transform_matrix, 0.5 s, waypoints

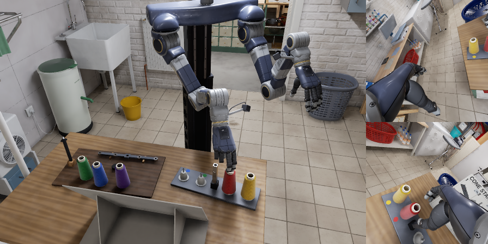R 630 -120 1039, 0 0 -100, 99 -12 0, 56, tips 15 11 125, 24 83 126, 6 83 126, -10 40 66, -22 39 60. L 514 234 1163, 0 0 -100, -100 0 0, 96, tips 15 12 123, 21 -106 124, 4 -106 125, -13 -107 122, -28 -104 102. Base. Camera 1337 -452 1756, -80 19 -57, 26 96 -4
right matrix: 0.116 0.993 0.003 0.630 0.993 -0.116 0.000 -0.120 0.000 0.003 -1.000 1.039; gripper: 0.056; thumb: 0.015 0.011 0.125; index: 0.024 0.083 0.126; middle: 0.006 0.083 0.126; ring: -0.010 0.040 0.066; little: -0.022 0.039 0.060
left matrix: 0.000 -1.000 -0.002 0.514 -1.000 0.000 -0.001 0.234 0.001 0.002 -1.000 1.163; gripper: 0.096; thumb: 0.015 0.012 0.123; index: 0.021 -0.106 0.124; middle: 0.004 -0.106 0.125; ring: -0.013 -0.107 0.122; little: -0.028 -0.104 0.102
base: 0.000 0.000 0.000

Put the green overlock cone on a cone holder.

right matrix: 0.260 0.966 -0.002 0.582 0.966 -0.260 -0.004 -0.226 -0.004 -0.001 -1.000 1.061; gripper: 0.057; thumb: 0.015 0.012 0.125; ring: -0.010 0.041 0.066
